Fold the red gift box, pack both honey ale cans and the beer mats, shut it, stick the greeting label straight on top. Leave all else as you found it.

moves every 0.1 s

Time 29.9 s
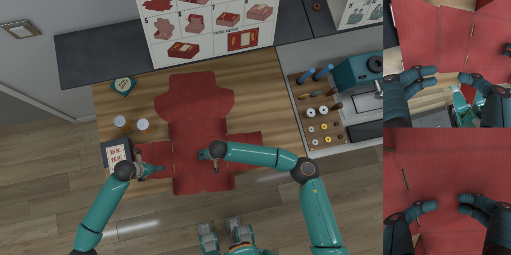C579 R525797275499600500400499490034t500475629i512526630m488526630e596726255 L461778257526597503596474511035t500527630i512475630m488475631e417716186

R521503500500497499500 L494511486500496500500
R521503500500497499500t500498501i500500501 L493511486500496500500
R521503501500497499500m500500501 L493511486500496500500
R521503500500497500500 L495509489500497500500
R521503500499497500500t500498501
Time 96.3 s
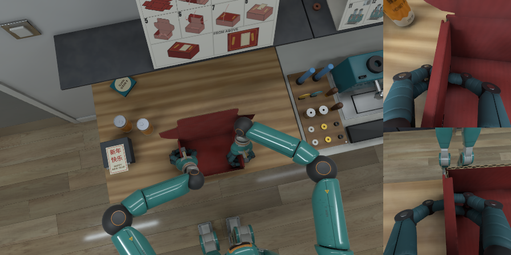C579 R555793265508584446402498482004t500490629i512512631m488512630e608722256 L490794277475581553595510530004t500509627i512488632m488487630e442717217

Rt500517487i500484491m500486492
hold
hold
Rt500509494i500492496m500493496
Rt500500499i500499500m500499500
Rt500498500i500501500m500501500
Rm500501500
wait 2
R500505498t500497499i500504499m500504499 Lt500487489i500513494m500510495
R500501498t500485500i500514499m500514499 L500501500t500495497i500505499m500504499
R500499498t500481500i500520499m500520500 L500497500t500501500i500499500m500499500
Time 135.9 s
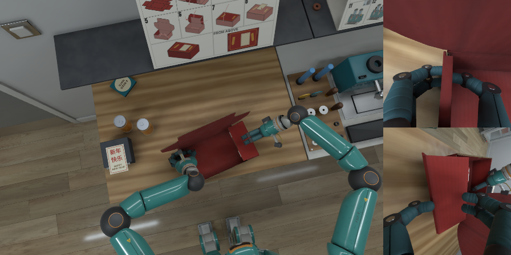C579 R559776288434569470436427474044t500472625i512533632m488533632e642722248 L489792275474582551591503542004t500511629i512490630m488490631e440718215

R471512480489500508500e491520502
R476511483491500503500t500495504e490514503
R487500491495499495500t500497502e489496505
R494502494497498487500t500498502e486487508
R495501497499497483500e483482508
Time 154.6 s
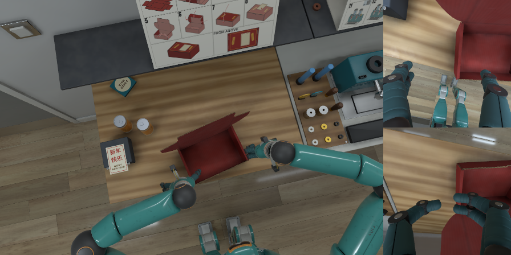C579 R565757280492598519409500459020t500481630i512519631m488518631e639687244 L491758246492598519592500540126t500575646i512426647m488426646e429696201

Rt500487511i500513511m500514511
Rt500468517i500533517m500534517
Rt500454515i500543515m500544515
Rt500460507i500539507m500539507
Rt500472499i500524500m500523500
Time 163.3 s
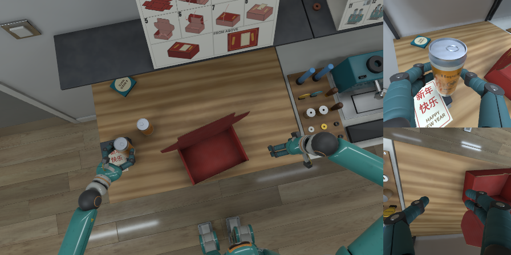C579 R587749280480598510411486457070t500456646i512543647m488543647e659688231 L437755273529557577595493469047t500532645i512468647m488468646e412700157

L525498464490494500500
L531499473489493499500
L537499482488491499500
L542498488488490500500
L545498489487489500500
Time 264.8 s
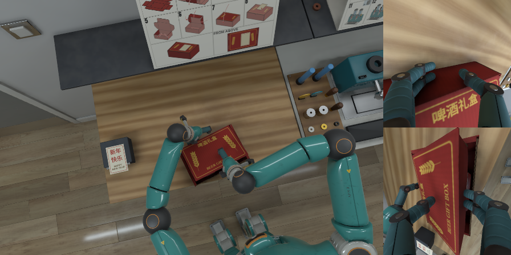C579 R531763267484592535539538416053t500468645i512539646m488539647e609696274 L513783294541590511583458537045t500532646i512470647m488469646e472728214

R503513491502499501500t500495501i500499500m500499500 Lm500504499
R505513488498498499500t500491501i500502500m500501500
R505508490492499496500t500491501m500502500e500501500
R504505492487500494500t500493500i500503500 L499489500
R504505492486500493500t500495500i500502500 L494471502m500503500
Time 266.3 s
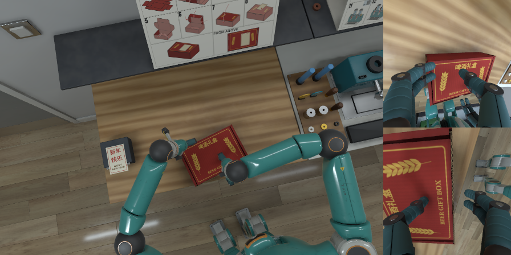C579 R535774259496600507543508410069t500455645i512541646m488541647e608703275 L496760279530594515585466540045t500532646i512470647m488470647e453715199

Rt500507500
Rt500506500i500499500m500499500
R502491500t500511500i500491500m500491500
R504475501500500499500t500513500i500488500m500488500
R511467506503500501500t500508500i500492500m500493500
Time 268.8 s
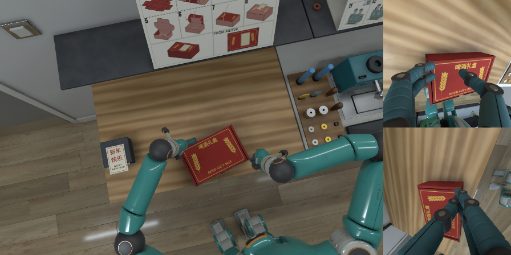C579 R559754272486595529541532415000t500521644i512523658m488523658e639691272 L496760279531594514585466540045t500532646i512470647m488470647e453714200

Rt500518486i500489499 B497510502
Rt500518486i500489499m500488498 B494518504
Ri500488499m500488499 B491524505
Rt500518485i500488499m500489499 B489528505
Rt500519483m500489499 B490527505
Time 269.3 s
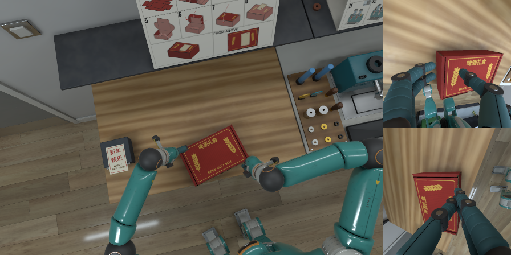C579 R550754264485595529543532416000t500519644i512522658m488522658e630691265 L486760270531594515584466542045t500532646i512470647m488470647e445714190

Rm500491499 B492522504
Rt500520483m500489499 B495514502
Rt500520482i500490499 B498506501
Ri500491499
Rt500518483m500490499
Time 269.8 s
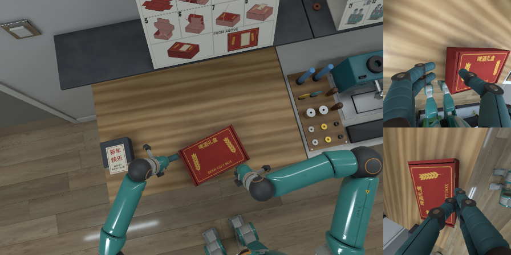C579 R544754259485595529543532416000t500519644i512522658m488522658e624691260 L480760264530594515584466542045t500532646i512470647m488470647e439715184

Rt500519482i500490499
Rt500517484i500491499m500491499
Rt500517483
Rt500520481m500492499
Rt500520481i500492499
Rt500519482
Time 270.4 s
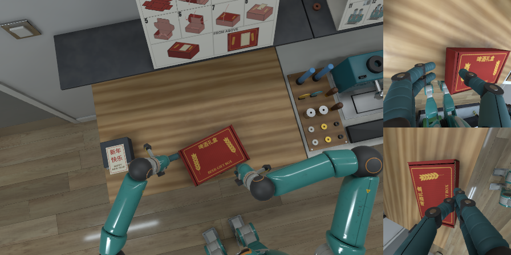C579 R544754259485595529543532416000t500518643i512521658m488521658e624691260 L480760264530594515584466542045t500532646i512470647m488470647e440714184

Rt500519482i500493499m500493499
R499499504499500500500t500518482 L498500499501499499500t500496500i500505500m500505500
R494497523494500497500t500519481 L490500495503494497500t500495500i500506500m500506500
R488495543490501494500t500519482 L480500491506489495500t500495500
R484494552487501494500t500520481 L475501489507486493500t500498500i500501500m500501500
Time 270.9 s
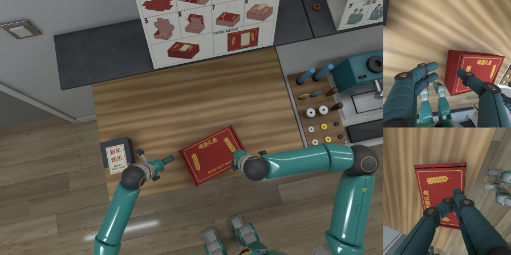C579 R541753271491598519544521413000t500516642i512520657m488520657e621692261 L474760262533591524577459549035t500527646i512475647m488475647e435716178

R483493552487501494500t500519482 L476501489507486493500t500493499i500505499m500505499
R485493549489501494500t500520481 L478500490507488493500t500497500i500502500m500502500
R487493545490501495500t500519482 L480499491506489494500t500494499i500506499m500505499
R491495534493501496500t500520481 L480500490506488494500t500501500i500501500m500500501
R496498516t500520482 L478500489507487493500i500499500m500499500
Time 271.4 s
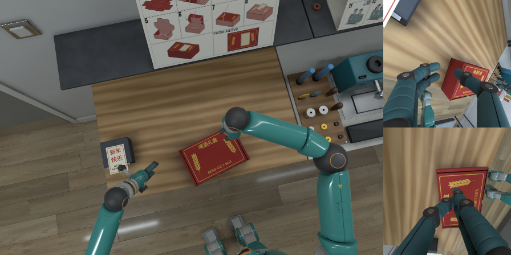C579 R535750293500600499544499410000t500516642i512519657m488519657e603696263 L463760257536583544557444560027t500523645i512479646m488478647e426718160

Rt500521481 L477500488507487493500i500498500
L477500488507486493500
L477500489508486493500
Rt500518484 L476500490508486493500
Rt500519483 L476500489507487493500
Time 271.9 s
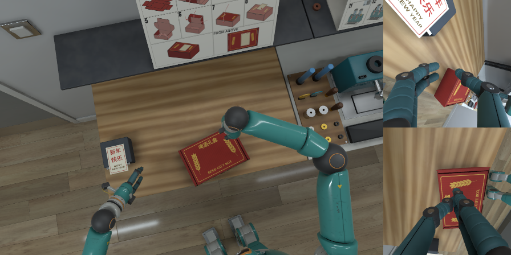C579 R535750294500600500543500410000t500516642i512519657m488519657e602696263 L449759252532570564532429563030t500524645i512477646m488477647e422718141

Rt500519482 L477500489507487493500
Rt500519483 L477500489507486493500
L478501489507486493500
Rt500520482 L478501489508486493500
Rt500518484 L477501490508486493500
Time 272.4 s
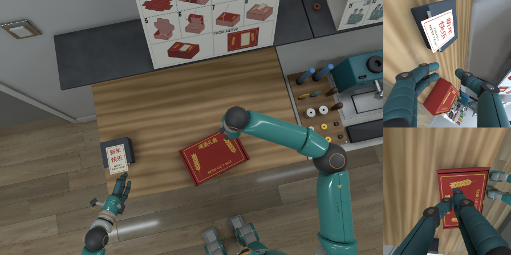C579 R535750294500600500543500410000t500516642i512519657m488519657e602696263 L436759246521557580505418557030t500524645i512477646m488477647e422714126

L477500490507486493500
L477500490507486493500
L483500492506490495500
L492500496
Rt500518484 L498500499
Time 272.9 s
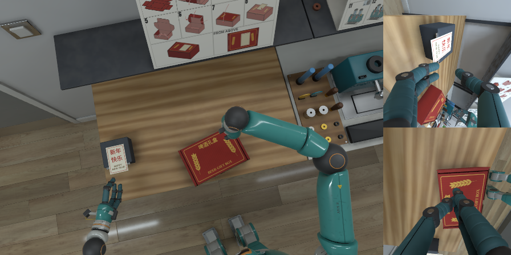C579 R535750294500600500543500410000t500516642i512519657m488519657e602696263 L428759242512547587489413549030t500524645i512477646m488477647e423710119

Rt500519483
hold
Rt500518484 L499504500502499501500
L500509501505498502500
L504512501507500501500e499497505
Re501497499 L504513501508501501500e499492509
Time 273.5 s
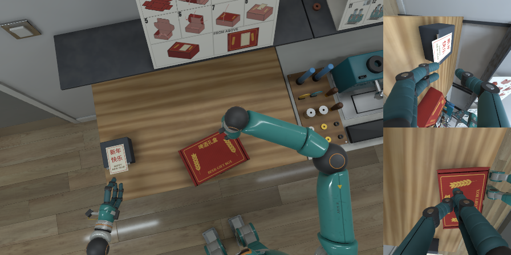C579 R535750293500600500543500410000t500516642i512519657m488519657e602696263 L428762243510542590489410543030t500524645i512477646m488477647e422710120

L499515501509498503500e498496510
R500503500499500500500e500501501 L498524501511497504500
Re499498500 L496525503514496505500
L497522507515498505500
L499526510512500503500
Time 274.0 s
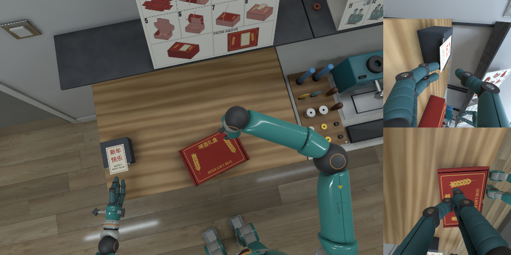C579 R535750293500600500543500410000t500516642i512519657m488519657e602695263 L427773245504522598495403522030t500524645i512477646m488477647e421718126

L497515516508500502500
L496507518504499501500
R501500500 L496503519
L497501515
L498500507500500500500
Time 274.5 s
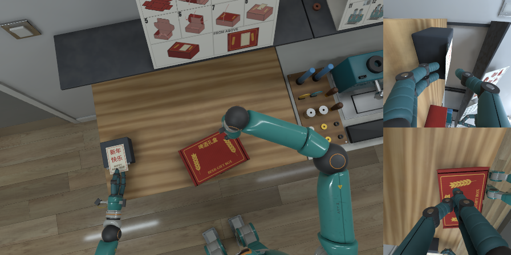C579 R535750294500600500543500410000t500516642i512519657m488519657e602695263 L426778254504514599497401514030t500524645i512477646m488477647e422727134

L499500502
hold
hold
Lt500496500i500505500m500505500
hold
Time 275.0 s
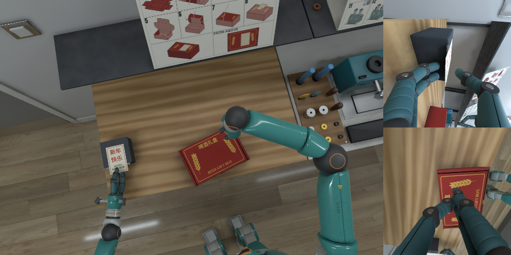C579 R535750294500600500543500410000t500516642i512519657m488519657e602695263 L425778255504513599497401513027t500523645i512479646m488478647e422728134

Lt500496500m500505500
Lt500496500i500505500m500505500
Lt500496500i500505500m500505500
Lt500496500m500505500
Lt500496500i500505500m500505500
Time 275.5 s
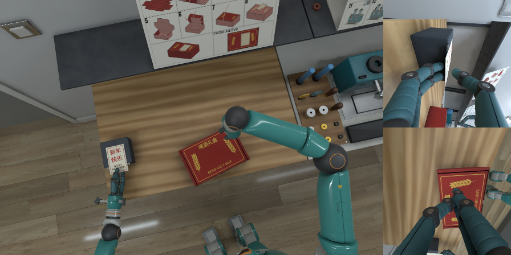C579 R535750294500600500543500410000t500516642i512519657m488519657e602695263 L425778255504513599497401513014t500517645i512485646m488485647e422728134

Lt500496500i500505500m500505500
Lt500496500i500505500m500505500
Lt500496500i500505500m500505500
Lt500496500i500505500m500505500
Lt500496500i500505500m500505500
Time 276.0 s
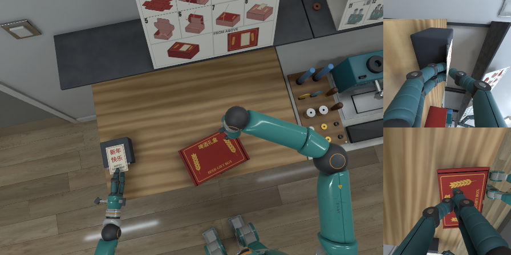C579 R535750294500600500543500410000t500516642i512519657m488519657e602695263 L425778255504513599497401513002t500511645i512492647m488492647e422728134

Lt500496500i500505500m500505500
Lt500496500i500503500m500503500
Lt500499499i500501499m500502499
Lt500494497i500505497m500505497
Lt500490494i500509495m500509495
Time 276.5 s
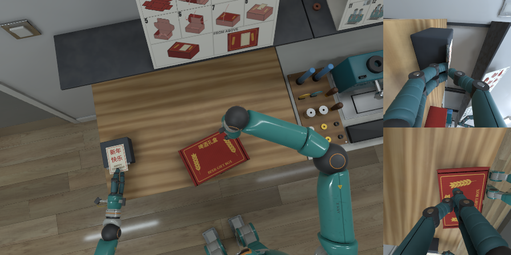C579 R535750294500600500543500410000t500516642i512519657m488519657e602695263 L425778255504513599497401514000t500509645i512495646m488495647e422728134

Lt500488494m500509495
Lm500509496
L501498497
L502494493
L503490488
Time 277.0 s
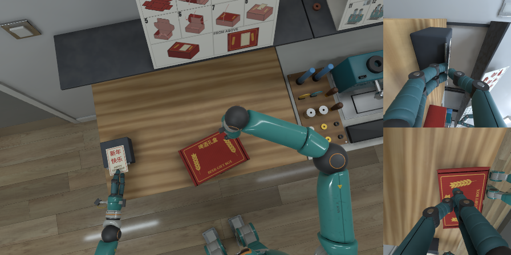C579 R535750294500600500543500410000t500516642i512519657m488519657e602695263 L426777254504514599496401514000t500508644i512495646m488495646e422727133

L503484485
L504481481499500500500
L506478475497500500500
L511476472496500499500
L517477474496500499500
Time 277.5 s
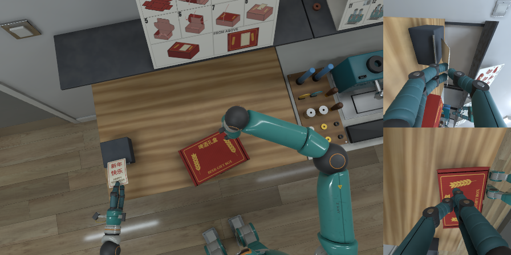C579 R535750294500600500543500410000t500516642i512519657m488519657e602695263 L430765240503518598496402518000t500508644i512495646m488496646e422714122

L527482484497499499500
L538490499498498499500
L546497510498497499500
L549499514498497499500e496510527
L550499515498497499500
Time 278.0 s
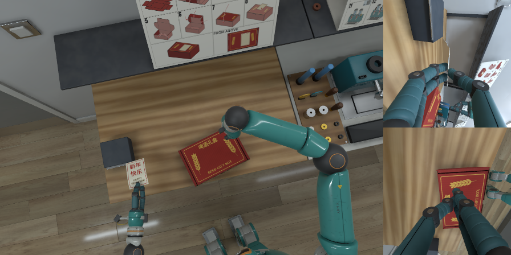C579 R535750294500600500543500410000t500516642i512519657m488519657e602696263 L453760242499522598493403522000t500508644i512495646m488496646e422711125

L550499515498497500500
L551500514498496500500
L551500514499496500500
L551500514499497500500e510523555
L551499515498497499500
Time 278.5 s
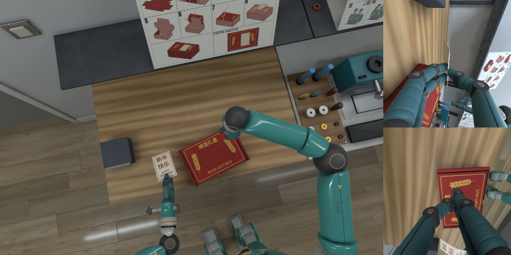C579 R535750294500600500543500410000t500516642i512519657m488519657e602695263 L481760249494525597491403524000t500508644i512495646m488496646e423723150

L551498515499497499500
L550500514499497499500
L549499515499496500500
L550498515499496500500e541518555
L551498515499497499500e545514551
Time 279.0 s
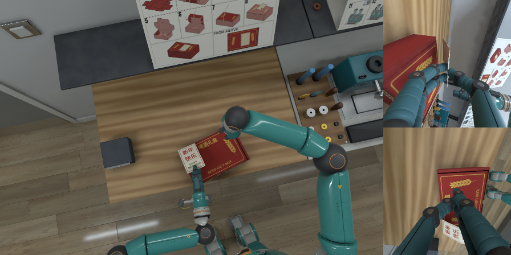C579 R535750294500600500543500410000t500516642i512519657m488519657e602695263 L509759257488527595489404526000t500508644i512495646m488496646e440735181

L551499514498497499500
L550499514498497499500
L551498515499497499500
L541499511499497500500
L521499505
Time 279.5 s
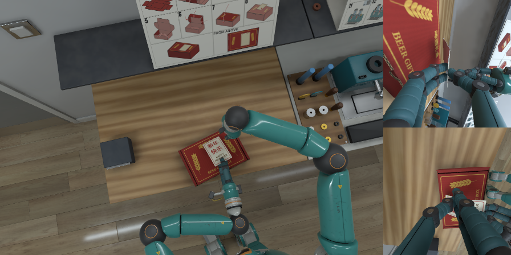C579 R535750294500600500543500410000t500516642i512519657m488519657e602696263 L533759264483530594487405528000t500508644i512495646m488496646e467741201

hold
hold
hold
R484513497 L500507500498501499500
R470525495 L499514500496501498500
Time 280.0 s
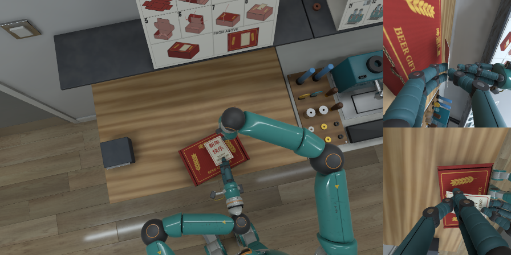C579 R530754293500600500544500410000t500516642i512519657m488519657e600697263 L534761264484532593486406530000t500508644i512495646m488496646e468742202

R469529494 L498517501495501497500
R477526496 L498516501495501497500
R489524498 L500509500
R497522499
R500519499
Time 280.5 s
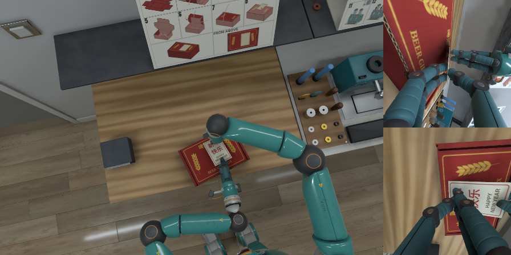C579 R522768291500600500543500410000t500516642i512519657m488519657e590704263 L533766264486537592483408535000t500508644i512495646m488496646e467744200

R500514500
R500507500
hold
hold
Lt500494497i500504498m500504498
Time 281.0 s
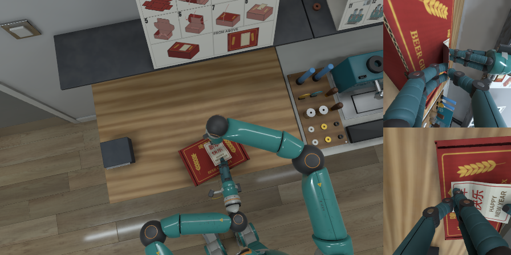C579 R522770291500600500543500410000t500516642i512519657m488519657e590706263 L533766264486537592483408535000t500508644i512495646m488496646e467744200

Lt500499500i500501500m500501500
Lt500502500i500499500m500498500
Lt500503500i500497500m500497500
Lt500504500i500496500m500496500
Lt500507500i500491500m500490500
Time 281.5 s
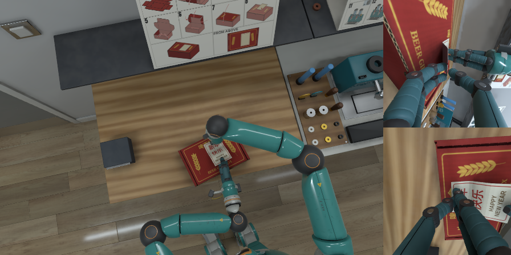C579 R522770291500600500543500410000t500516642i512519657m488519657e590706263 L533766264486537592483408535003t500512645i512491646m488493646e467744200

Lt500505500i500491500m500488500
Lt500504500i500494500m500489500
Lm500491500
hold
hold
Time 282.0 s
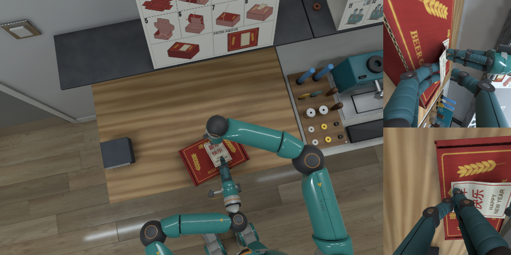C579 R522770291500600500543500410000t500516642i512519657m488519657e590706263 L533766264486537592483408535018t500517645i512483646m488480646e467744200

Lt500500501m500498501
Lm500503501
Lm500505500
hold
L502500496m500503500
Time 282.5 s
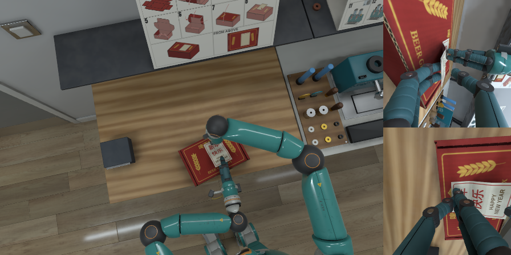C579 R522770291500600500543500410000t500516642i512519657m488519657e590706263 L533766264486537592483408535016t500517646i512484646m488483646e467744200

L505500488
L507500483499500500500i500501500
L507499483498500499500
L504497485496500498500
L499494487493500497500
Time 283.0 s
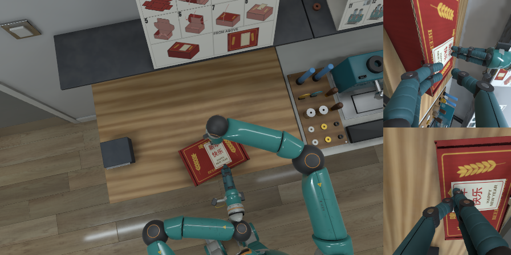C579 R522770291500600500543500410000t500516642i512519657m488519657e590706263 L536765255487542590482410539015t500517646i512484646m488484647e469746200

L495492490490500495500
L491489492488500494500i500499500
L486488492486500494500
L481488492486499494500
L473490489487499494500
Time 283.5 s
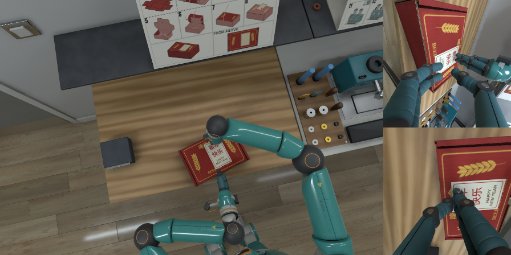C579 R522770291500600500543500410000t500516642i512519657m488519657e591706263 L529760250492563577472424559016t500517646i512484647m488484647e462743198

L463491487488500494500
L457492485488500494500
L455492485489500495500
L455492485489500495500
L453492484489500495500
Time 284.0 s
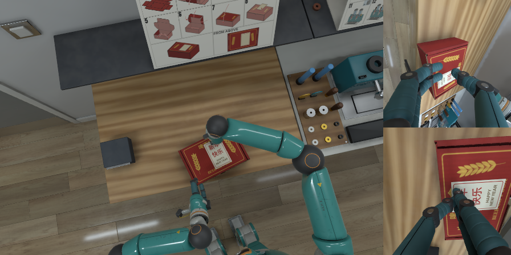C579 R522770291500600500543500410000t500516642i512519657m488519657e591706263 L505756241500579562465442574016t500517646i512484647m488484647e442738182

L465494488492500496500
L483498494
hold
hold
hold
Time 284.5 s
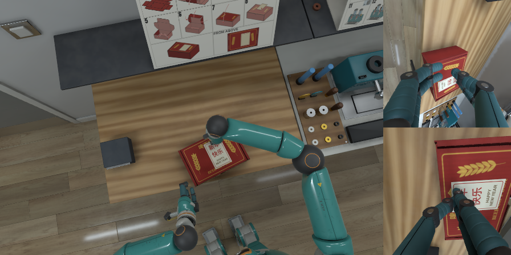C579 R522770291500600500543500410000t500516642i512519657m488519657e591706263 L498755239502582558464447577016t500517646i512484647m488484647e435736173

hold
R503501495 Lt500504500i500497500m500496500
R505501489 L500500501499500500500t500512500i500488500m500488500
R507502487 Lt500520500i500480500m500480500
R507502487 Lt500519500i500481500m500481500
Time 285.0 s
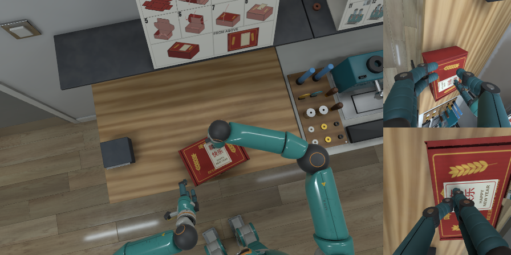C579 R524770287500600500543500410000t500516642i512519657m488519657e594705264 L498755239502582557464447577042t500530646i512471647m488471647e435735173

R507502487 L500500500
R507502486
R507502486
R507502487
R507502487
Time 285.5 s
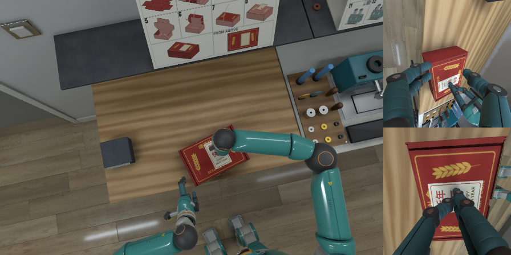C579 R528770280500600500543500410000t500516642i512519657m488519657e600704264 L498755239502582557464447577059t500539646i512462647m488462647e435735173

R507503486
R507503486
R507503486e507495500
R507503487
R506503488
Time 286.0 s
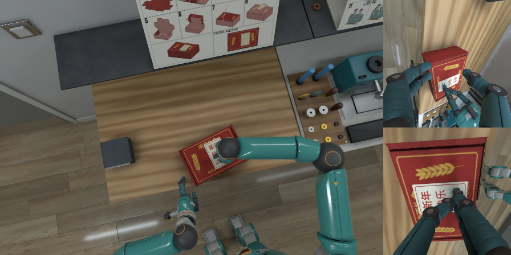C579 R531770273500600500543500410000t500516642i512519657m488519657e604702264 L498755239502582557464447577060t500539646i512462647m488462647e435736174

R504503492
hold
hold
hold
R503481501
R507461505
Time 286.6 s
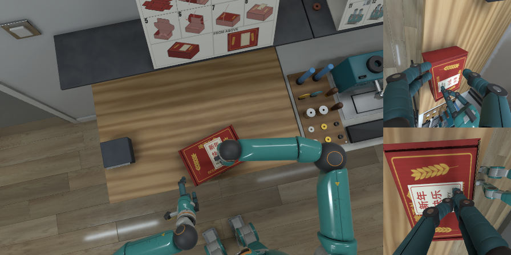C579 R532768271500600499543499410000t500516642i512519657m488519657e606701264 L498755239502582557464447577060t500539646i512462647m488462647e435736174

R516456515
R526465523t500518484
R531469529
R530473528
R519484517
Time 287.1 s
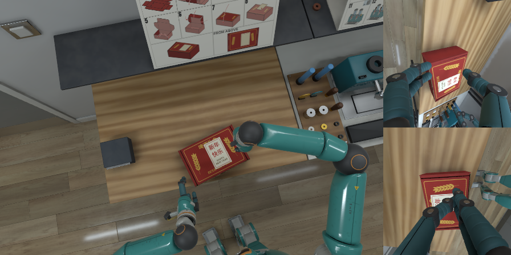C579 R545748283499600500543500410000t500516642i512519657m488519657e617693262 L498755239502582557464447577060t500539646i512462647m488462647e435735174

R506495506
hold
R499500500
hold
hold
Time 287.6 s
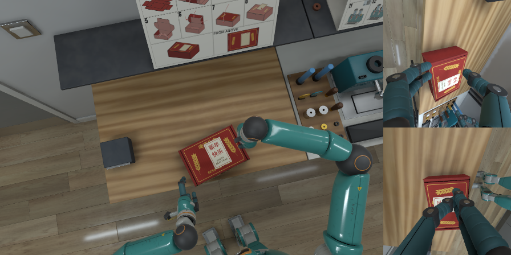C579 R547747285500600500543500410000t500516642i512519657m488519657e618693262 L498755239502582557464447577060t500539646i512462647m488462647e435735174

hold
hold
hold
hold
hold
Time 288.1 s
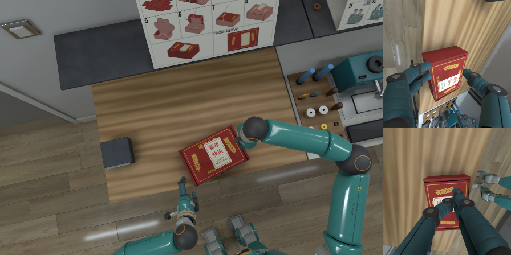C579 R547747285500600500543500410000t500516642i512519657m488519657e618693262 L498755239502582557464447577060t500539646i512462647m488462647e435735174

done
